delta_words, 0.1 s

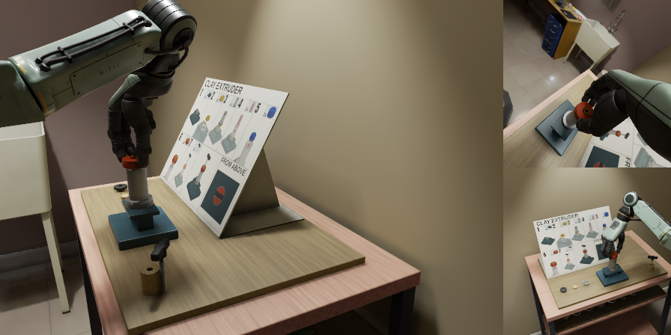R -225 204 761, 0 100 0, -66 0 75, 39, tips 19 27 149, 31 85 150, 8 86 150, -13 51 67. Camera 376, 0 29 96, 100 1 0

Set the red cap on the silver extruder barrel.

R down 1 cw 19 close 15t501512498i499496499m500496499r500500500
